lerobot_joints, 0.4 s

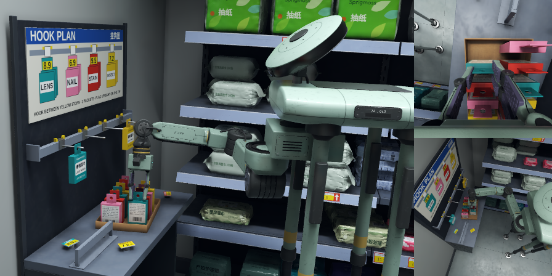R joints 85 93 -82 97 -74 94 -73, 654 -259 115, 2 21 -98, 100 -6 0, 35. Torso joints 594. Base. Camera 394 1345 720, 1 -97 -23, -100 -2 5
{"j1.pos": 84.7, "j2.pos": 93.0, "j3.pos": -82.0, "j4.pos": 96.9, "j5.pos": -74.4, "j6.pos": 93.8, "j7.pos": -73.0, "grip.pos": 29, "t1.pos": 594.1, "forward.pos": 0.0, "left.pos": 0.0, "turn_left.pos": 0.0}

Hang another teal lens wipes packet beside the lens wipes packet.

{"j1.pos": 84.6, "j2.pos": 94.8, "j3.pos": -80.2, "j4.pos": 96.6, "j5.pos": -72.5, "j6.pos": 95.1, "j7.pos": -71.3, "grip.pos": 26, "t1.pos": 594.1, "forward.pos": 0.0, "left.pos": -0.1, "turn_left.pos": 0.0}
